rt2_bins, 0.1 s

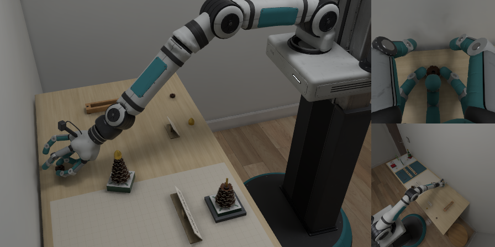R 924 129 34, 80 -2 -60, -50 -57 -65, 50, tips 0 -57 147, 54 -18 147, 13 17 148, 12 -17 94, -20 -7 148. Base. Camera 785 1111 891, -20 -77 -60, -97 25 0

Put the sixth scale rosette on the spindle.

0 118 131 142 128 128 129 177 128 128 128 128 128 128 128 128 128 128 128 128 128 128 128 128 128 128
